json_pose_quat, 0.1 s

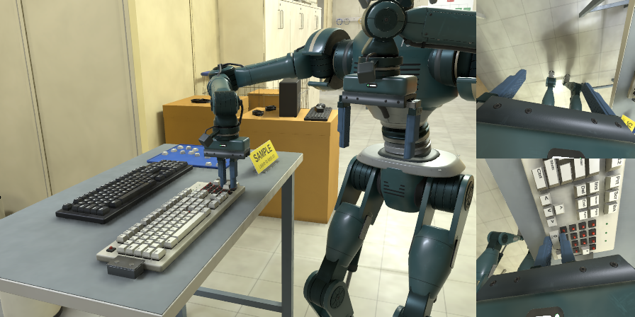R 435 -259 49, 0 0 -100, 39 -92 0, 17. L 489 170 228, 0 0 -100, 0 -100 0, 110. Base. Camera 1171 508 419, -68 -68 -28, -70 72 -3
{"right": {"position": [0.435, -0.259, 0.049], "rotation": [0.002, -0.980, -0.200, 0.000], "gripper": 0.017}, "left": {"position": [0.489, 0.170, 0.228], "rotation": [0.000, 1.000, 0.001, 0.000], "gripper": 0.110}, "base": [0.000, 0.000, 0.000]}

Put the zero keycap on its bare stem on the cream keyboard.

{"right": {"position": [0.434, -0.258, 0.044], "rotation": [0.002, -0.979, -0.204, 0.000], "gripper": 0.013}}
